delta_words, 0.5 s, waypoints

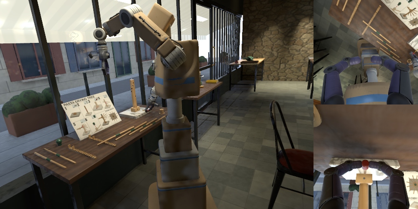R -128 540 1655, -41 87 28, -57 0 -82, 11, tips 0 -15 129, 0 13 130. L -312 123 1131, 0 100 0, -5 0 100, 22, tips 0 20 130, 0 -19 130. Base. Camera 582, -2 28 96, 100 8 0

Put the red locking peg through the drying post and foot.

R left 41 down 1 away 30 tipaway 1 tipleft 2 close 11t500513492i500478486 L right 0 tipaway 0 open 1t500500499i500500500 B500500500
